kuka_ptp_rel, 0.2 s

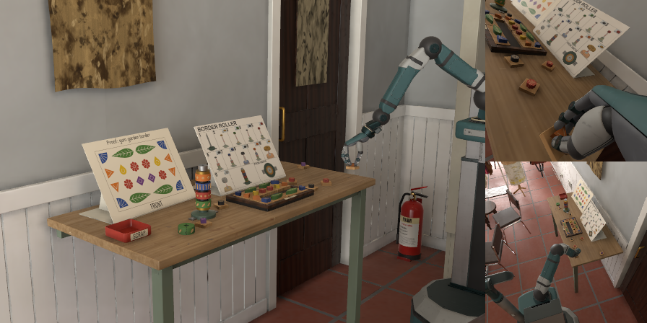R joints 46 45 107 -11 19, 485 -406 76, 18 10 -98, 49 -87 0, 10, tips 14 32 124, 24 55 126, 7 61 125. Torso joints 736. Base. Camera 2715 956 674, -72 -65 -23, -67 74 0

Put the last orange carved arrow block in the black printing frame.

PTP_REL {A1 0.05, A2 0.00, A3 -0.08, A4 0.09, A5 -0.05}
GRIP(0.0)
SET_base({forward 11.7, left 0.0, turn_left -0.02})
